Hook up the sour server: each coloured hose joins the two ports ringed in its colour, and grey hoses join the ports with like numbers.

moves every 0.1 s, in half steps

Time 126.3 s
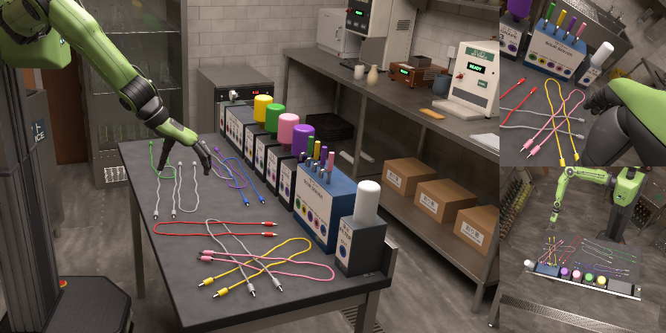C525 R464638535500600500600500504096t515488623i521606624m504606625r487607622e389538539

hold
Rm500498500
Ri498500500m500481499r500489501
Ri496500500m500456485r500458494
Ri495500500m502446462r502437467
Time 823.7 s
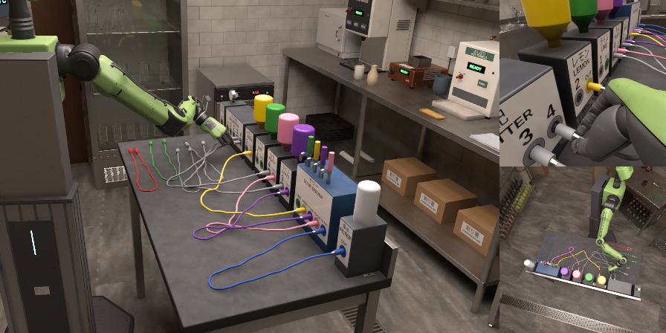C525 R487696720552579533555498417000t515537624i516559626m506543574r490540566e437651654

hold
Rt500505498i501492498
Rt502513495i503483495m500500497r500500497
Rt502515494i503481493
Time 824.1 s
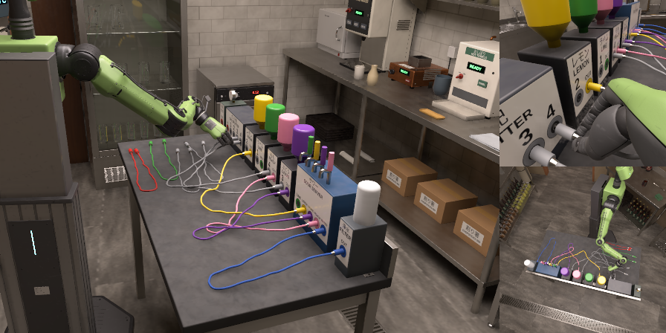C525 R487696720552579533555498417000t515538625i516557626m506543573r490540564e437651654

Rt502516494m500500497r500500497
R502500501500500500500t502519493i503480492m500500497r500500497
Rt503520493i504480492m500500497r500500497
R503500502t503523491i505477490m500500497r500500497
R507500504t503526489i505474488m500500497r500501497
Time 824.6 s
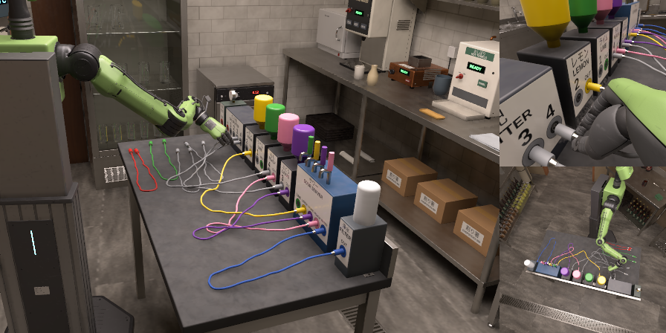C525 R487696720552579533555498417000t515538625i517557626m506544568r490540560e437651654

R512498508t503528487i505471486m500500497
R517498511502500501500t504531485i506468484m500500497r500501498
R522498514i506468483m500500497r500501498
R527500518504498501500
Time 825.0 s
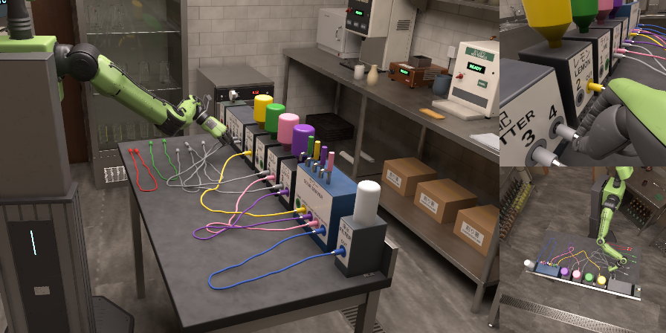C525 R487695721551579532555499416000t514538625i516556626m506544565r490542557e437650656

R529500517t504532485m500501498r500501499
R531498515503498499500r500501499
hold
Ri507468483
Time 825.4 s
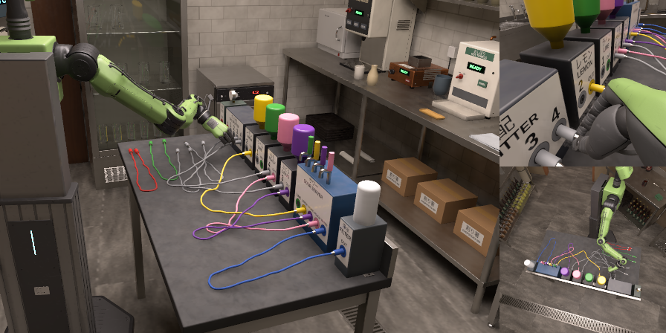C525 R488695721551580532554499416000t514539625i516556626m506545563r490543556e437650657

hold
hold
R518500509t504528487i506471486r500500501
R511502505501498498500t502512495i502487494m500499505r500498504
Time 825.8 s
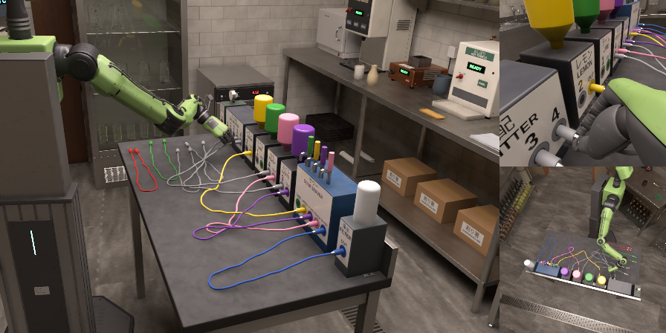C525 R488695721552579532554499416000t514539625i516556626m506545563r490543556e437650656

R505502503t501493499i500506499m500499509r500498508
R498500499t500486500i499513499m500499506r500500507
R493498496498498499500t501484501i499513500r500499506
R489494495498498499500t500490500i499511500m500500502
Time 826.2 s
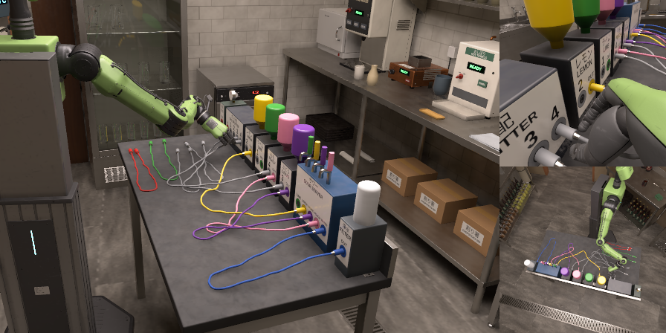C525 R488695721552579532555498417014t515527624i515567625m506544570r490541564e437650655

R483478493501498496500t500497500i500503500
R477462492500498493500i500499500m500500502
R472454488502494489500m500500502
R468452486504490486500
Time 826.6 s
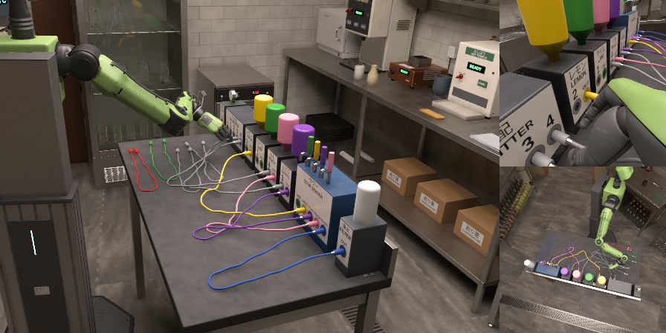C525 R484689720554577533556496417018t515524624i515570625m506543573r490540566e440648651

R467460485506488487500
R469472489507488490500
R482488495505492496500
hold
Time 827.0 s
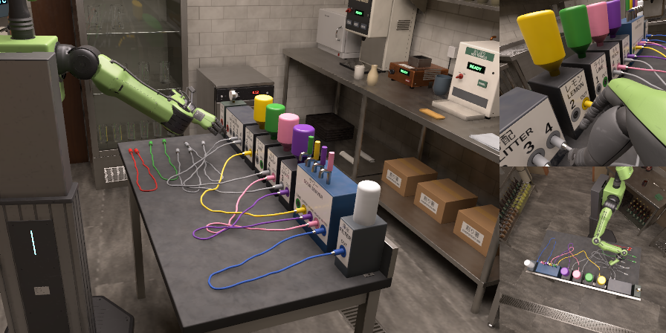C525 R477681717557570542563495423018t515524624i515570625m506543574r490540566e444645645

R500500500500500500500
R500500500
hold
Rt500497501i499505501
Rt500486502i499517502
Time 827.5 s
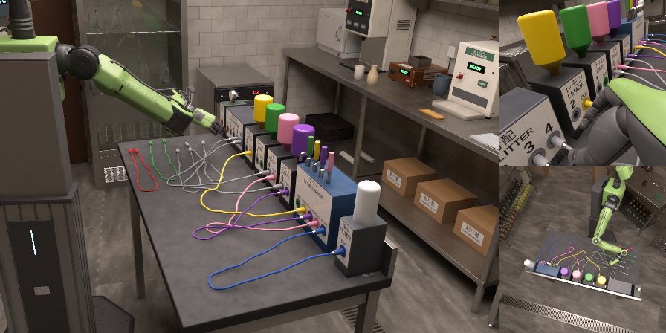C525 R477681717557570542563495423019t515523625i515571626m506543574r490540566e444645645

Rt500474501i500528500
Rt500470498i501528497
Rt500478496i501518496
hold
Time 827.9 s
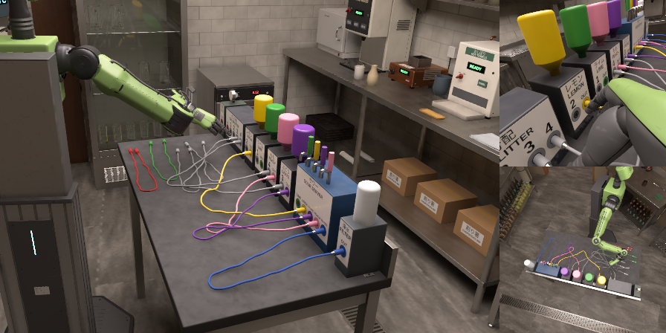C525 R477681717557570542563495423066t515492624i515603624m506543574r490540566e444645645

hold
Ri500501500
hold
hold
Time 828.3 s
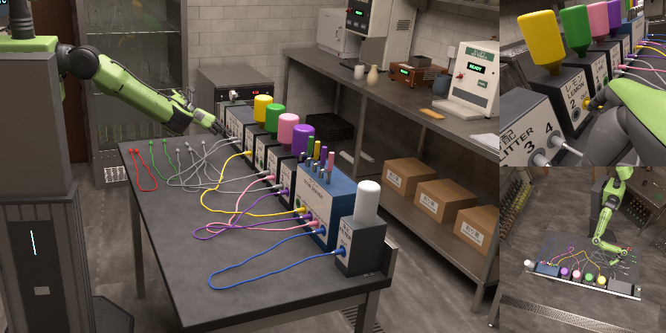C525 R477682717557570542563495423072t515488623i515606623m506543574r490540566e444645645

Rt500512502i500487502
Rt501516501i500482499
Rt500516497i500485496
Rt500512491i500487486
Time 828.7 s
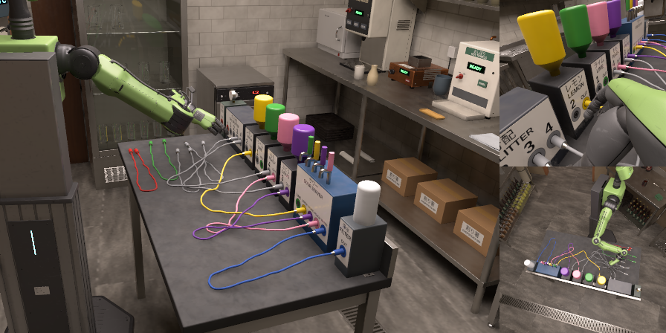C525 R477682717557570542563495423045t515505622i515587621m506543574r490540566e444645645

Rt501512484i501489485
Rt501510486i501490489
Rt501511491i502490495
Rt501510497i501491499
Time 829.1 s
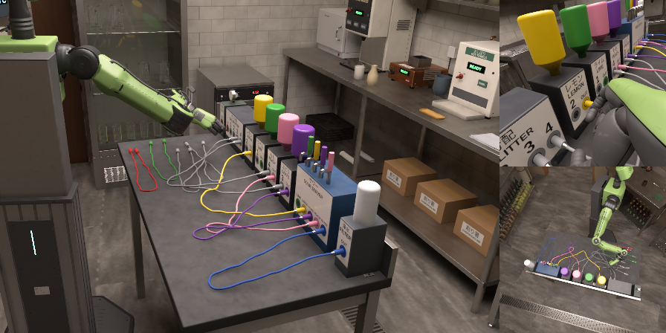C525 R477682717557570542563495423023t517519607i517572608m506543574r490540566e444645645

Rt501512499i501489500
Ri501495500
Ri501496500
Rt501500500i500498500
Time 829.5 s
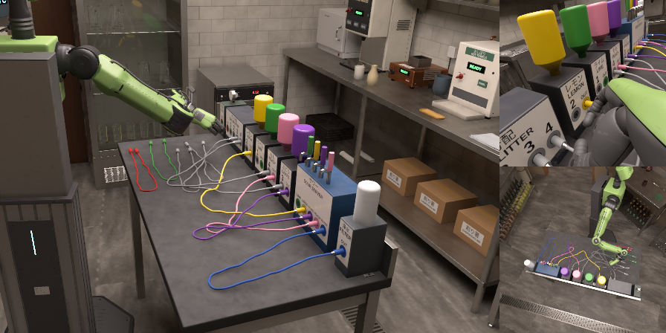C525 R477682717557570542563495423009t517530606i518564608m506543574r490540566e444645645

Rt500499500
Rt500501500
Rt500501499i501497499
Rt500499500i500499500
Rt500501500i500501500
hold
Ri500501500
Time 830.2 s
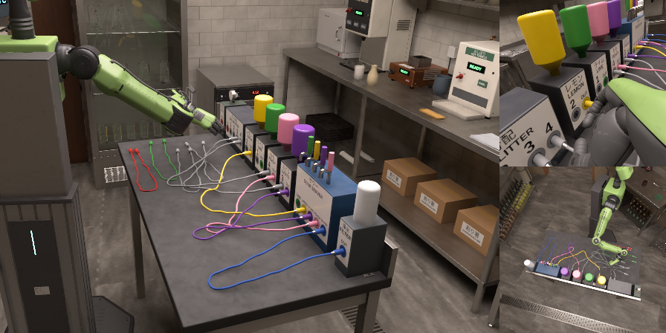C525 R477681717557570542563495423008t518531606i518563608m506543574r490540566e444645645

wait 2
R500498500
R500488500e500488500
R500470500e500470500
R498456499e500458500
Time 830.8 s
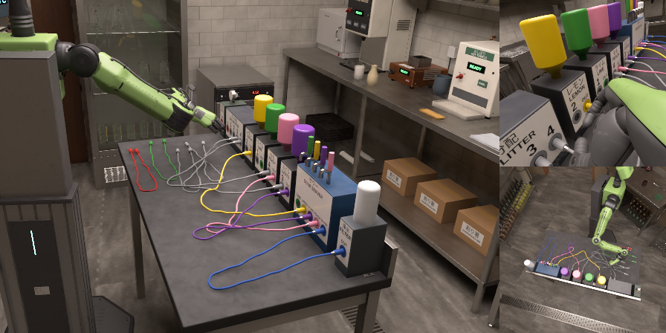C525 R477678717557570542563495423008t518531606i518563608m506543574r490540566e444642645

R498448499e502454501
R498446499e502452501
R500448500e502454501
R501458498e500456500
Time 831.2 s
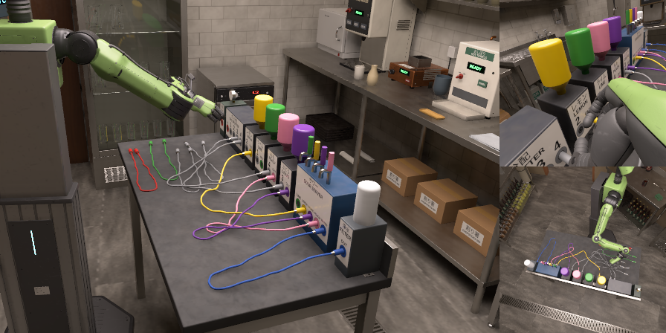C525 R477667717558570542563494423008t518531606i518563608m506543574r490540566e444631646

R501474498e498466496
hold
hold
hold
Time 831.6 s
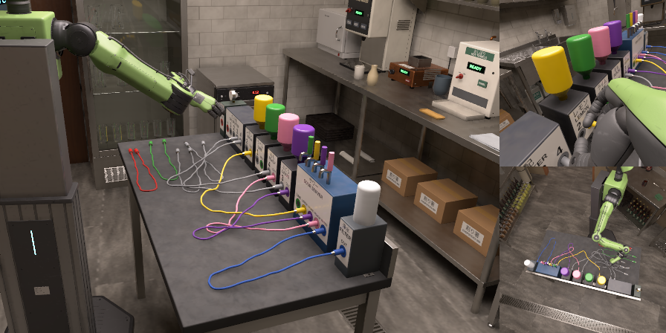C525 R477664717557570542563495423008t518531606i518563608m506543574r490540566e444627645

hold
hold
B498500500
B490500498
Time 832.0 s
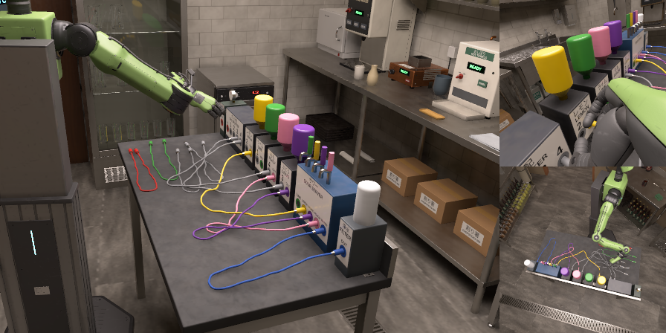C525 R477664717557570542563495423008t518531606i518563608m506543574r490540566e444627645

B477500495
B464500491
B452501488
B444501486
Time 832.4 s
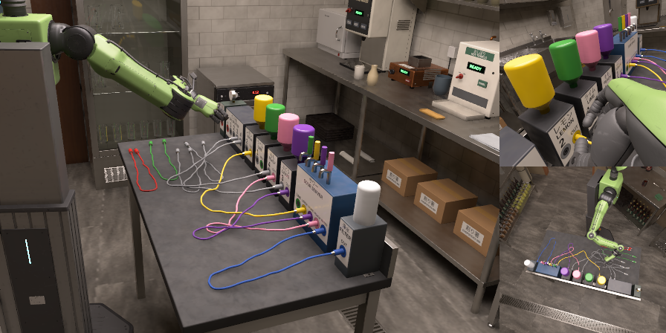C525 R482664700558570541561495421008t518531606i518563608m506543574r490540566e446627628

B441501487
B442501488
B445501488
B453500490
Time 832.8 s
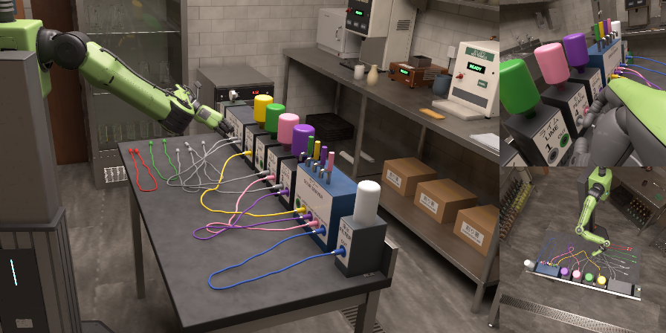C525 R488664667560570539558495419008t518531606i518563608m506543574r490540566e450627598

R499498502 B464500493
B477500494
B491500497
hold
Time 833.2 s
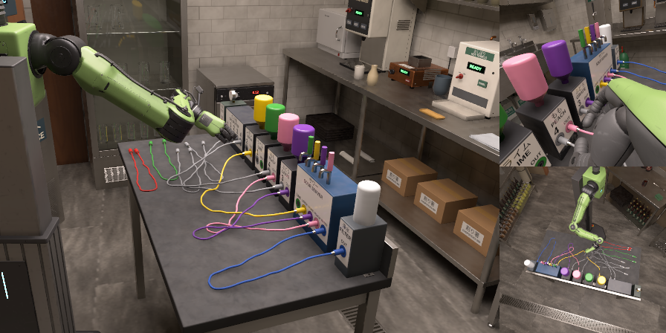C525 R490663653561570538557495418008t518531606i518563608m506543574r490540566e451627585

hold
hold
hold
hold
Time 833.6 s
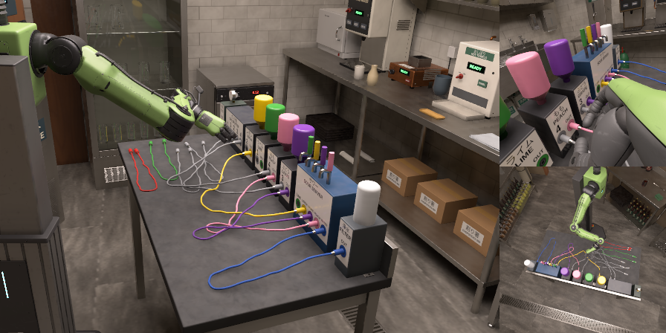C525 R490664655561570537557495418008t518531606i518563608m506543574r490540566e451627586

R500500500
hold
hold
hold
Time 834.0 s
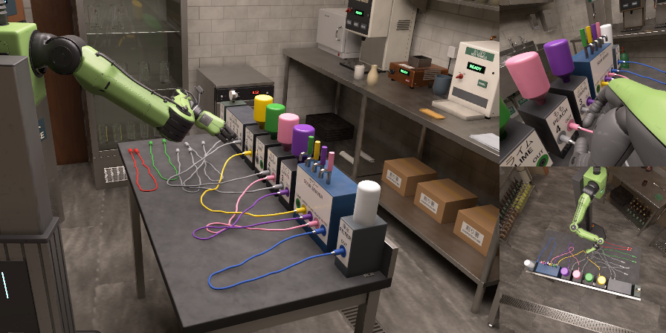C525 R490664655561570537557495418008t518531606i518563608m506543574r490540566e451627586

R477510502504496505500
R454520508506494509500
R434528509508492513500
R423532511511490517500
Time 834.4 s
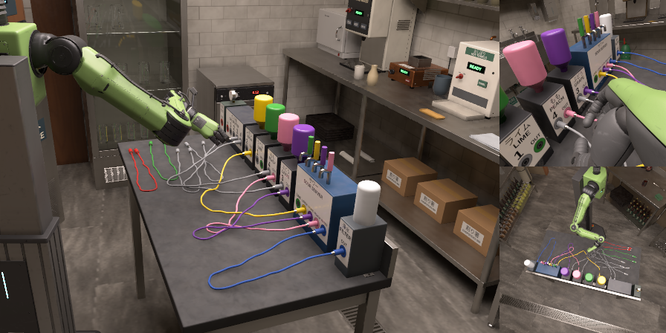C525 R482668656555572543560502420008t518531606i518563608m506543574r490540566e448631584

R414534510511488519500
R410532510513490520500
R408530509512492522500
R408530509511492524500
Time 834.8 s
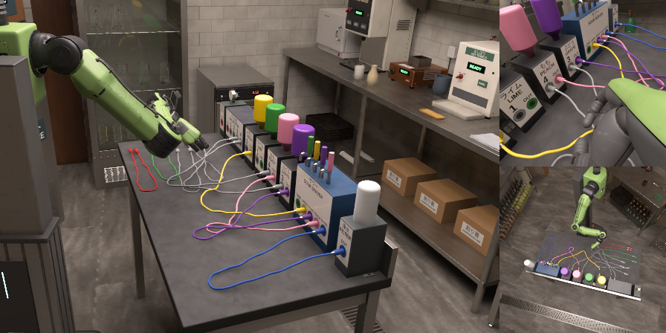C525 R462675659540575553564518426008t518531606i518563608m506543574r490540566e441639582

R409530511511492524500
R409532511508494524500
R413540512502498526500
R422550513497502527500
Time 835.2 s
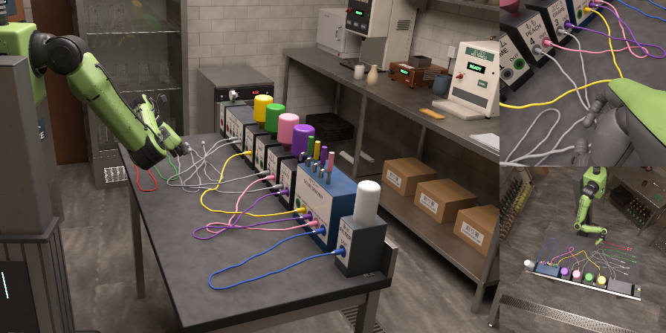C525 R444681661525577559563533430008t518531606i518563608m506543574r490540566e429649582

R442556512490508522500
R460556510483510518500
R477548506482508512500
R486536503484506509500
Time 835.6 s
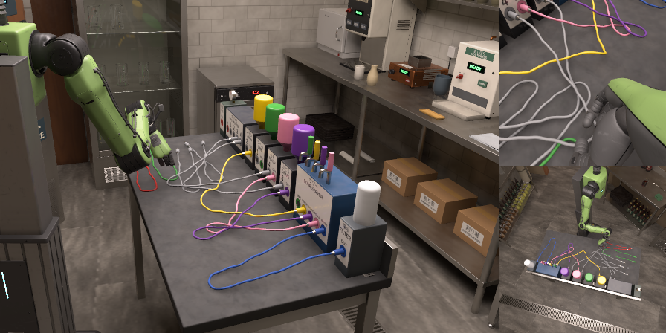C525 R432694663515586549553535423008t518531606i518563608m506543574r490540566e418655588

R493520500
hold
hold
hold
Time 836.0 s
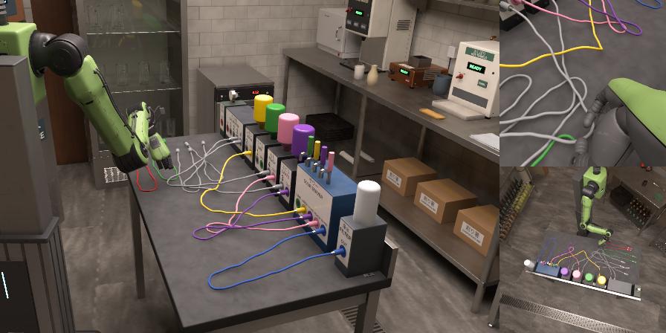C525 R431697663514588546551533421008t518531606i518563608m506543574r490540566e416656589

R507510497487490501500t500504500i500496500
R514522497477478502500t500505500i500495500
R517526497473474504500i500495500
R516524494473474504500i501496500
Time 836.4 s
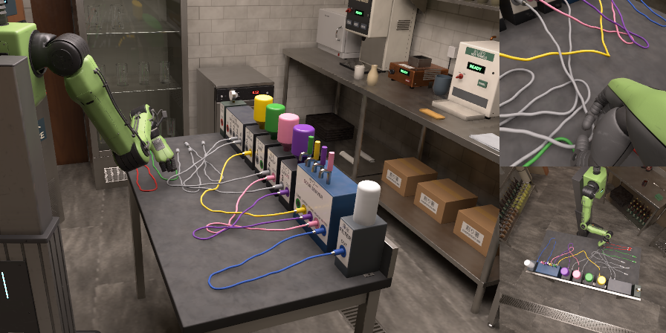C525 R433701662507593535560524424001t518535606i518559608m506543574r490540566e416655592

R516522491474474507500t500501500i500498500
R514522490474474507500t500501500
R514520490474476507500t500499499i500498499
R514520490476480508500t501505496i502493496m500500498r500500498
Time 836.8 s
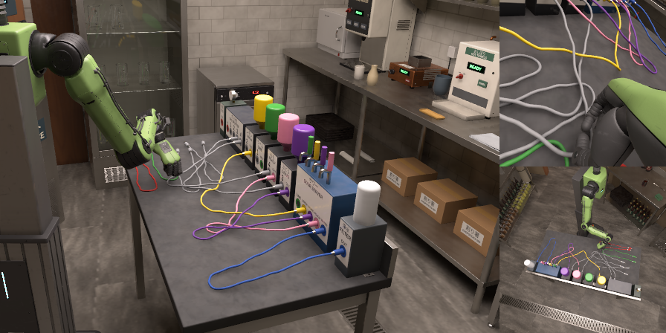C525 R436705659499598518572514432000t518536606i518557608m506543574r490540566e417655595

R510522492485496504500t500501499i500498499m499500500r500501500
R504524498493516500500t501507497i501494497m500500498r500500498
R500524500497524498500t500499502i499504502m500500501r500500501
R497524501497526498500i499504502
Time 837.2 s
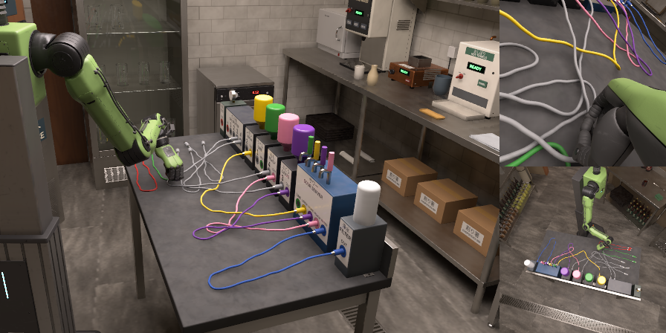C525 R437711658496600508569508428000t518540604i519553606m506543572r490540565e416654599

R497522501497524498500m500500502
R501516498498522496500
R508508481499512494500
R513504466500502493500t500500501
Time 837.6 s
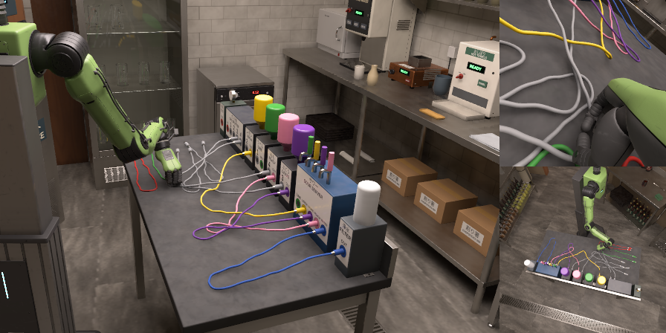C525 R438714657500600507558505418000t518537606i519556607m506543574r490540566e414654602

R517504456501500491500
R519504453502502489500
R520504451502504489500i500501501
R519500457501502491500t498503499
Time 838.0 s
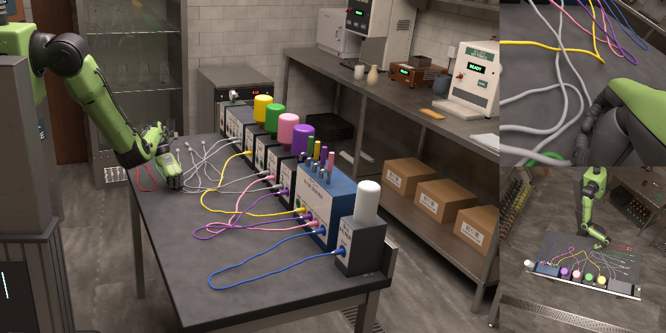C525 R441715648508599509557503418000t519536607i519556607m506543574r490540566e417655593

R510494478501496496500
R499488502501488503500t498501499
R493480517501480506500
R493474522501476506500t501499500
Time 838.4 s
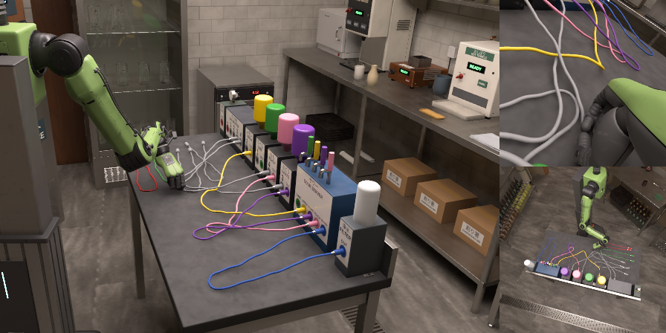C525 R442712647507599510563504422000t517538606i519557608m506543574r490540566e419655590

R491472521500474507500
R488474521503476507500
R485476523513492502500
R481478526524510497500
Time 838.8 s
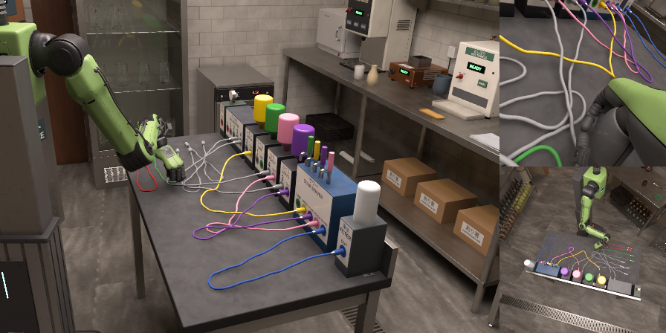C525 R439707652502599515573509432000t518538606i519557608m506543574r490540566e420654589

R478478526529518495500
R479478524528520497500
R478478522528520497500
R477478521530522498500
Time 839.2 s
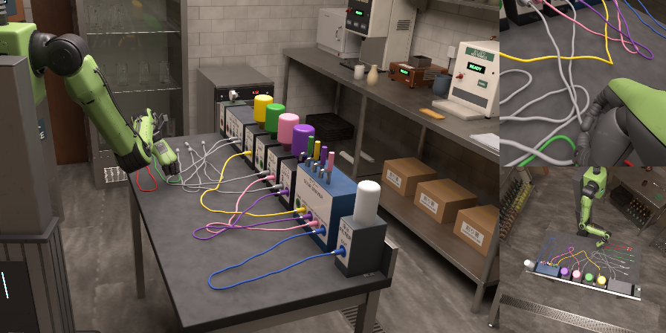C525 R435701658508593535563522426000t518538606i519557608m506543574r490540566e418655588

R478476519529522500500
R479476517526520500500
R488486511516512501500
R495496504
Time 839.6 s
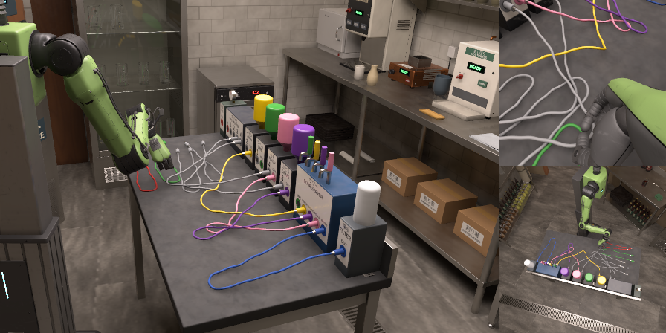C525 R432697662514585550553536423000t518538606i519557608m506543574r490540566e417656587

hold
hold
R507514500490496501500t499496500i499504499
R514528500480492501500t500493500i499506499
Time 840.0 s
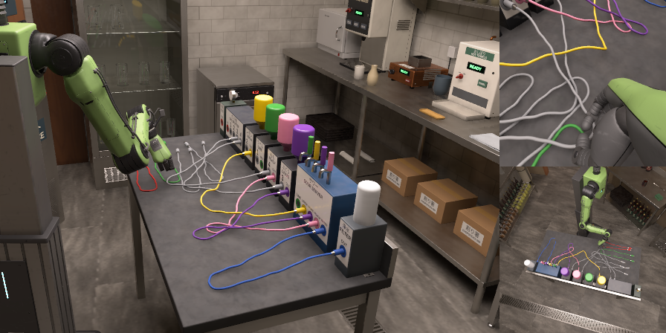C525 R432699662513588546554533422001t517535606i518559608m506543574r490540566e417656587

R522538500474490502500i499505500
R526544498471492505500
R522544495470496506500
R515538496471498507500
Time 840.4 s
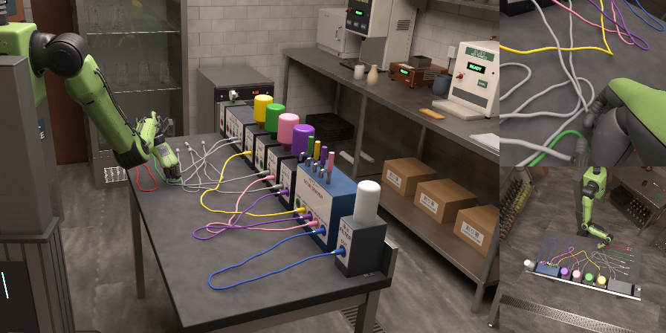C525 R437709661507596526557518420007t518531606i518563608m506543574r490540566e416655595

R509530497474500507500
R507524497478504507500
R504520498481506507500
R501516498484506506500
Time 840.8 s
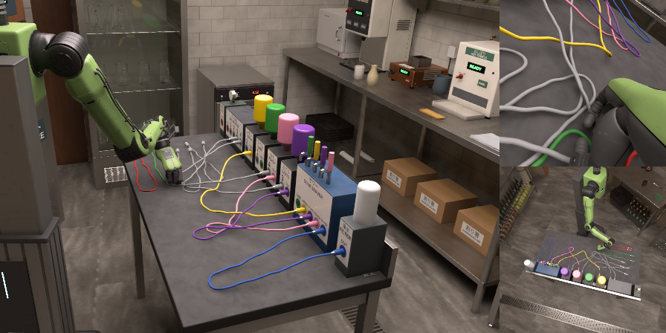C525 R438714660502599510554507416007t518531606i518563608m506543574r490540566e414654604

R498510499488504504500
R496508499492504504500
R496508499496502502500i500501500
hold
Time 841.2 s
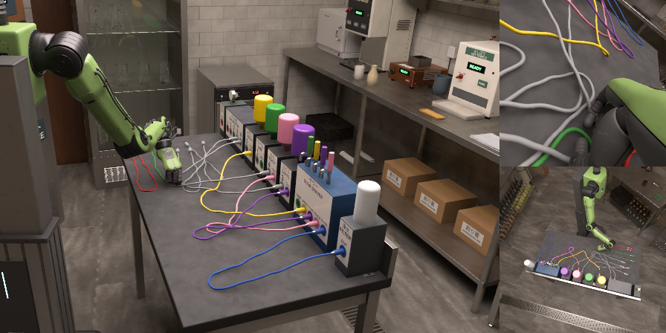C525 R438715660500600505552504415008t518531606i518563608m506543574r490540566e413653608

hold
Rt499504500i500496500
R498504499t499505500
Ri500495500
Ri501495500
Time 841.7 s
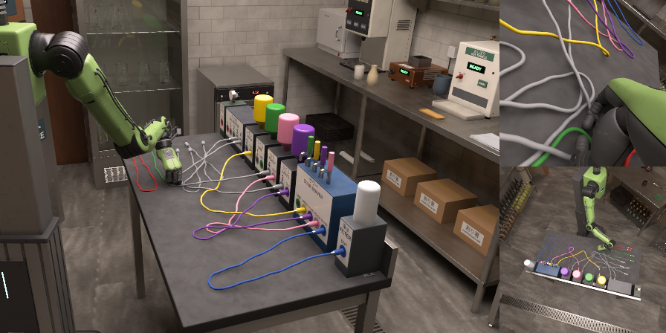C525 R438715660500600505552504415002t518534607i518559608m506543574r490540566e413653608

Ri501495500
R498502499t500502500i501495500
Rt499503500i500495500
Ri500495500
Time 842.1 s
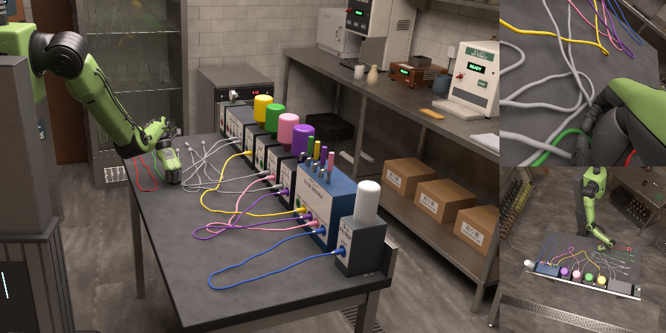C525 R438715660500600505552504415000t518536607i519554608m506543574r490540566e413653608

Rt499504499i500495499
Ri501495499
Rt500505499i501495498
Rt500502499i500498499
Rt500505497i501495497m500500498r500500498
Rm500500497r500500497
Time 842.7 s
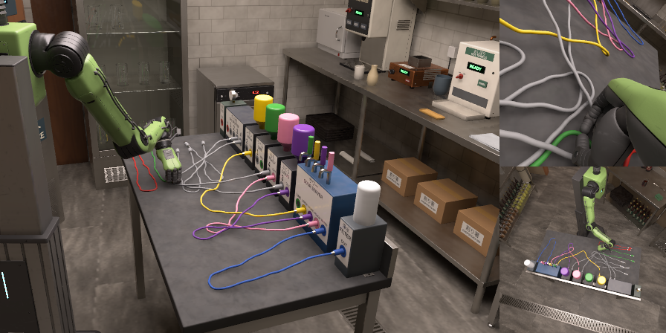C525 R437715660500600505552504415000t518537607i519553609m506543574r490540566e412653608

Rm500500497r500500497
Rm500500497r500500497
Rm500500497r500500497
Rm500500497r500500497
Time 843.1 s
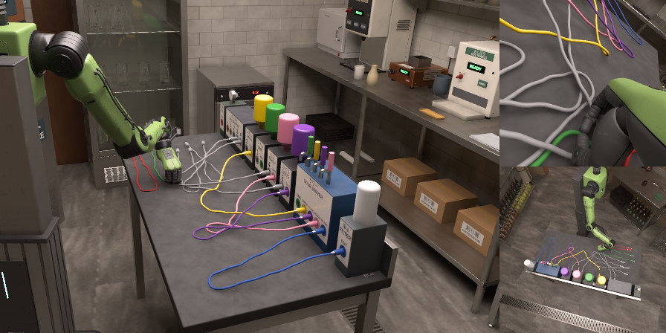C525 R437715660500600505552504415000t518537607i519552608m506544570r490540561e412653608

Rm500500497r500500497
Rm500500497r500501498
Rm500500497
R500500500503498499500m500501498r500501499
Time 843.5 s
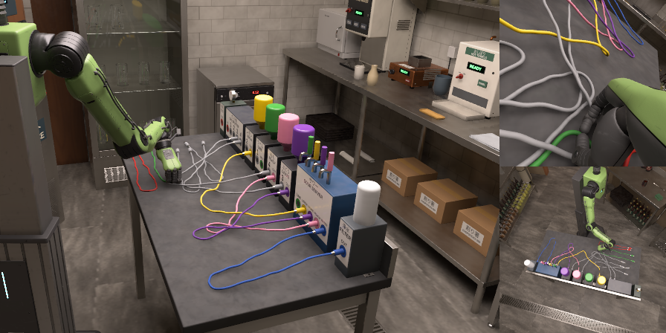C525 R437715660500600505552504415000t518537607i519553608m506544566r490541558e412653608

R499496497512492496500r500501499
R499492494524486492500
R500484493524486492500
R499474494518490495500
